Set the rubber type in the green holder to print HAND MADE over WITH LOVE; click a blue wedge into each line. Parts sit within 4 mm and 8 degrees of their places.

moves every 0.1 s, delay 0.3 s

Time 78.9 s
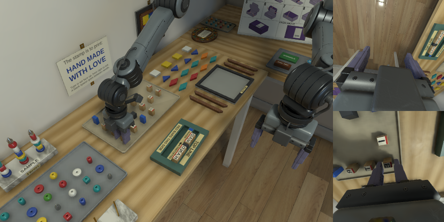C545 R460676390500600500581500442030e504581458 L566630342500600500421500561094e610581417

hold
R500500500500500500492
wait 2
R500496500
R500492500
R501484501500496500500
R504478501500491500500
R514478502500479500500
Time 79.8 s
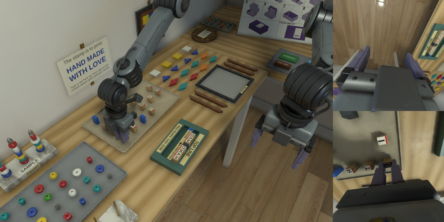C545 R460675390500600500581500442019e505581458 L566630342500600500421500561094e610581417

R526481503500467500500
R534488504500457500500
R537495504501451500500
R539498504500448500500
R539500504500448499500
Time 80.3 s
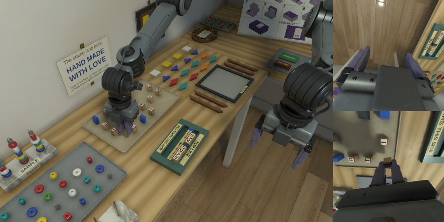C545 R466665391499600500595500469019e507582467 L566630342500600500421500561094e610581417

R539501504500448499500
R539500503500449499500
R540500504500449499500e491499506
R539500504500448500500e489498502
R538500504500448500500
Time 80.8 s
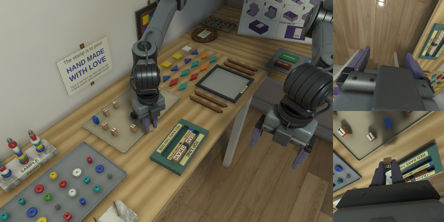C545 R485663393499600500584501554019e505582476 L566630342500600500421500561094e610581417

R538500504500449499500
R539501504501449499500
R538501504500449500500
R532502503500452500500
R525505503501458499500
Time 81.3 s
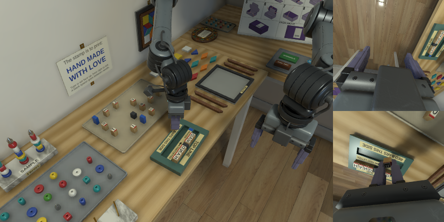C545 R506663395500600499501501600019e497581477 L566630342500600500421500561094e611581417

R516506501500469499500
R508505500500481500500
R502504501500492500500
hold
R500500500500500500500
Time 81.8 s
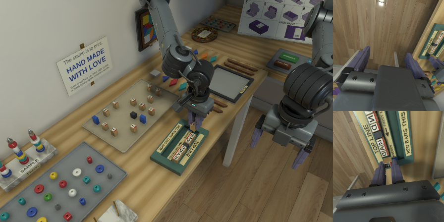C545 R524665397500600500420500561019e489579467 L566630342500600500421500561094e611581417

hold
R500500499
R500505499
R500511499
R499512499
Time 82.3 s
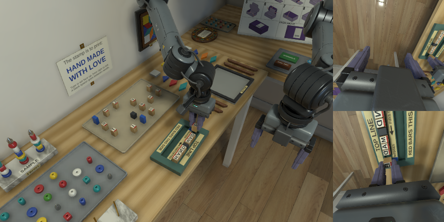C545 R525666397500600500416500554019e488579466 L566630342500600500421500561094e611581417

R500511500
R499511500
R499510499
R500507499
R501505500
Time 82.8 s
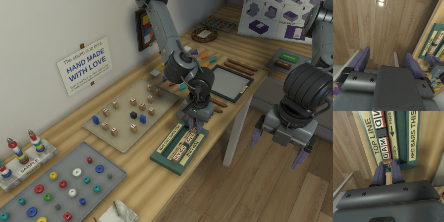C545 R525672397500600500416500554019e487578464 L566630342500600500421500561094e611581417

R500503500
hold
R500500500
hold
R500500500500500500511
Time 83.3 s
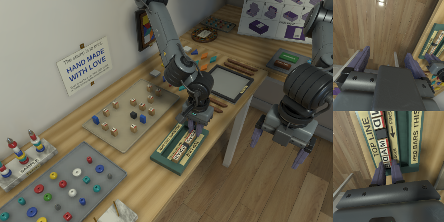C545 R525675396500600500416500554019e487578462 L566630342500600500421500561094e611581417

hold
hold
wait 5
R500497500
R500493501500501500500
R499488502500505500500
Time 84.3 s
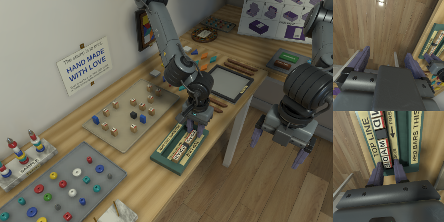C545 R525675396500600500416500554030e487578462 L566630342500600500421500561094e611581417

R496484505500510500500e504503518
R487486513500522500500e505504530
R479492521500535500500e505503539
R475496525500544500500
R475498525500549500500
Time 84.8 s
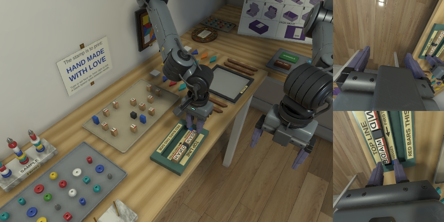C545 R524670397500600500421500561030e488579466 L566630342500600500421500561094e610581417

R475500525500551500500
R475501526500552500500
R474500526500552500500
R474500526500551501500
R475500525501551501500e531495528
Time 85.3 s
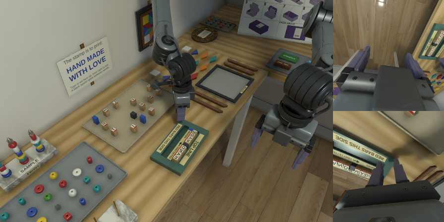C545 R510667411501600500501500600030e493579489 L566630342500600500421500561094e610581417

R475500525500551500500
R476500525500551500500
R474500525500551501500
R475501524500551501500
R477501523500551500500
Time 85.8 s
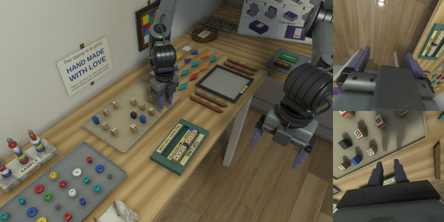C545 R497667424500600500578500562030e509576506 L566630342500600500421500561094e610581417

R480501520500548500500
R484502515500542501500
R490503510500530501500
R494503505500518500500
R497502501500508500500
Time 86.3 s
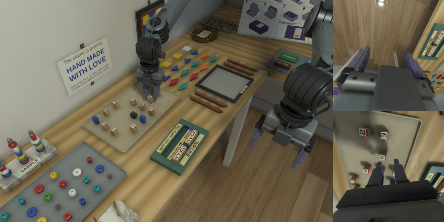C545 R484667438500600500595499470030e530574506 L566630342500600500421500561094e610581417

hold
hold
R501500500
R501500500500500500500
hold
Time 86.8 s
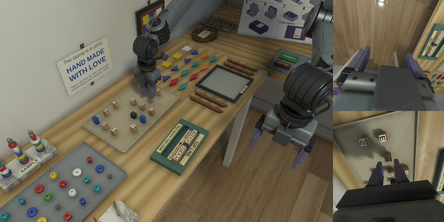C545 R481669441500600500581500441030e535575502 L566630342500600500421500561094e610581417

R500503500
R500509500
R500513500
R500514500
R500511500
R500507499
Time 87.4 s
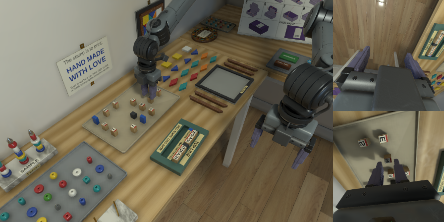C545 R481671441500600500581500441030e535575502 L566630342500600500421500561094e610581417

R500504500
hold
hold
R500500500500500500482
hold
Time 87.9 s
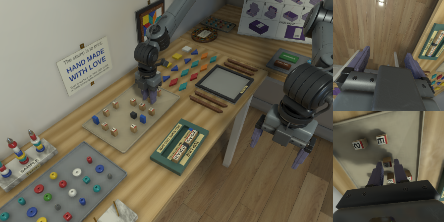C545 R481676441500600500581500441030e533576501 L566630342500600500421500561094e610581417

hold
hold
hold
hold
hold
R500500500500500500492
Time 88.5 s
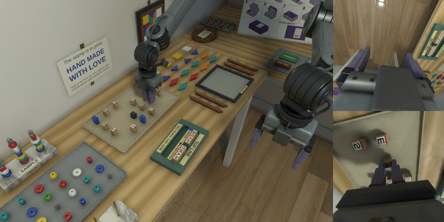C545 R481676441500600500581500441019e533576501 L566630342500600500421500561094e610581417

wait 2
R500496500
R500491500500499500500
R500483499500496500500
R501477496501491500500
R504477485500479500500
R507481473500466500500
R509488465500456500500
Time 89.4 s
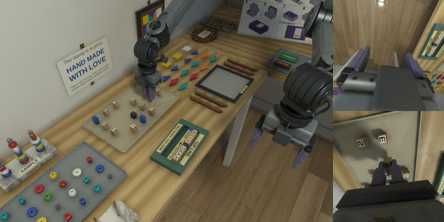C545 R482670440500600500584500445019e534575502 L566630342500600500421500561094e610581417

R510495462500451500500
R511499461500449499500
R510500460500448499500
R510500461500449499500
R511500461500448500500
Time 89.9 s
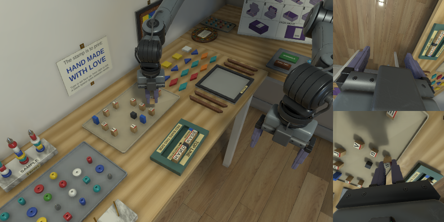C545 R486663424499600500599501517019e520577503 L566630342500600500421500561094e610581417

R511500461500448500500
R510500461500449499500
R511500461500449499500
R512500460500449499500e478497456
R510500461500449500500e480494454
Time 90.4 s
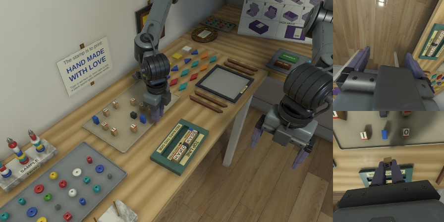C545 R491663405499600500548500588019e501581487 L566630342500600500421500561094e611581417

R511500462500449499500
R509502468500452499500
R507504474500457500500
R504505484500469500500
R502505492500481499500
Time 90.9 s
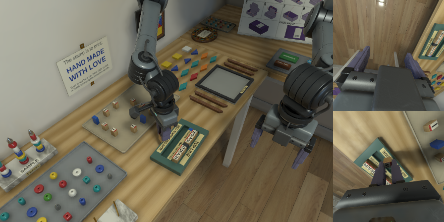C545 R497664381500600500446500584019e489578462 L566630342500600500421500561094e611581417

R501504497499491499500
R500501499499498500500
hold
hold
R501506500
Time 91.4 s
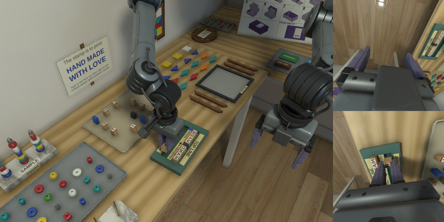C545 R498666375500600500416501554019e483573449 L566630342500600500421500561094e611581417

R500511499
R500512499
R500512500
R500511500
R499509499
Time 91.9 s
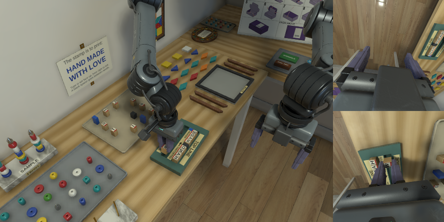C545 R498669375500600500416500555019e483573448 L566630342500600500421500561094e610581417

R499507499
R500506500
hold
hold
hold
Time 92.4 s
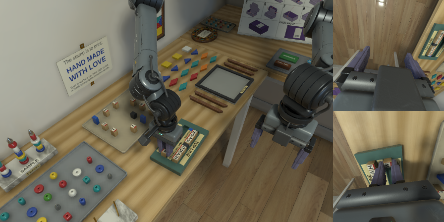C545 R498674375500600500416500555019e484573446 L566630342500600500421500561094e611581417

R500500500500500500511
hold
hold
R500500500
hold
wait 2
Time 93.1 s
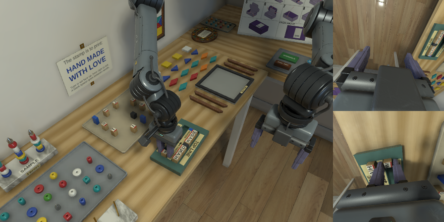C545 R498675375500600500416500555030e484573446 L566630342500600500421500561094e610581417

hold
R500498500
R500496500
R500493500501502500500
R499489501501505500500
R496487503500515500500
R491488508500528500500e506509522
R486492513500540500500e511512528
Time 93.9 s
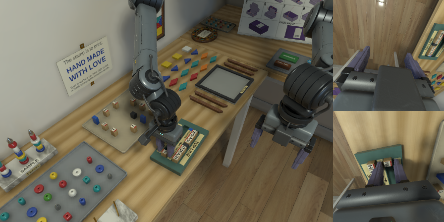C545 R498673375500600500417500556030e484573446 L566630342500600500421500561094e610581417

R482495516500548500500e513511530
R479497517500552500500e516510529
R479499517500554500500e518509527
R479501517500554500500e520508524
R479500517500553501500
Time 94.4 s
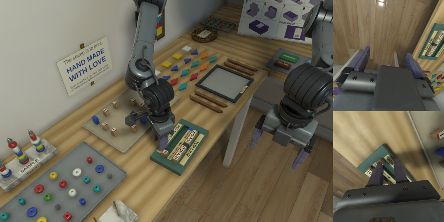C545 R492667380500600500462500592030e488578458 L566630342500600500421500561094e610581417

R479500518500553501500
R479500517500553500500
R480500517500553500500
R480500516500553501500
R482501515501553501500
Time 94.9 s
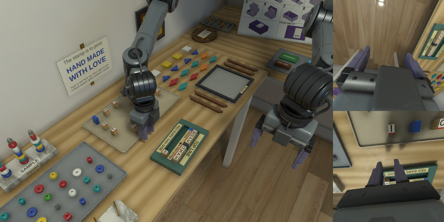C545 R481667390500600500560500580030e499582471 L566630342500600500421500561094e610581417

R483502513500552500500
R487502510500549500500
R491502508500544500500
R494502505500533501500
R497503503501520501500
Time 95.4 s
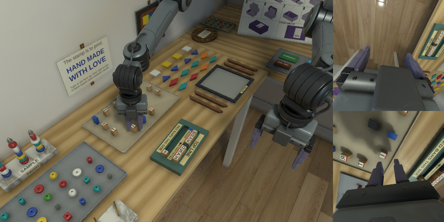C545 R470668398500600500600500491030e510583474 L566630342500600500421500561094e610581417

R498502501501509500500
hold
hold
hold
R500506500
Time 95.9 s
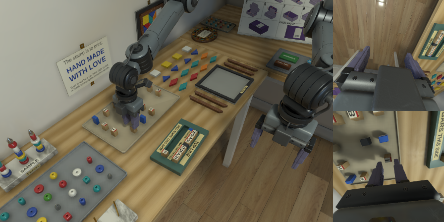C545 R467669401500600500581500441030e514583472 L566630342500600500421500561094e611581417

R500512500499500500500
R501514500
R501512499
R500509499
R499505500
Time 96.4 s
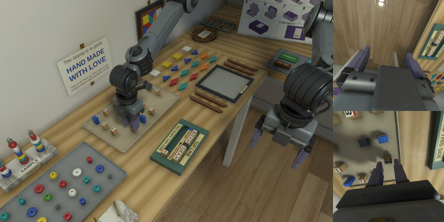C545 R467672401500600500581500441030e514583471 L566630342500600500421500561094e611581417

hold
R500501500
R500501500500500500482
hold
hold
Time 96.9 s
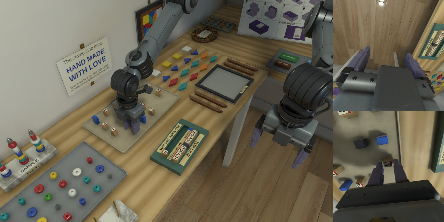C545 R467676401500600500581500442030e513583470 L566630342500600500421500561094e611581417

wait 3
R500500500500500500492
hold
hold
R500498500
R500496500
R500493500
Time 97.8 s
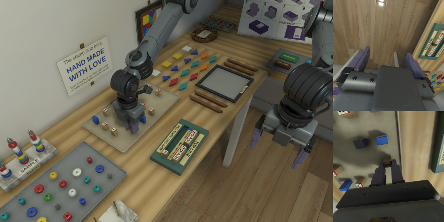C545 R467676401500600500581500442019e513583470 L566630342500600500421500561094e610581417

R500489500500499500500
R501485500500493500500
R502483498500485500500
R508483495500473500500
R514484491500462500500
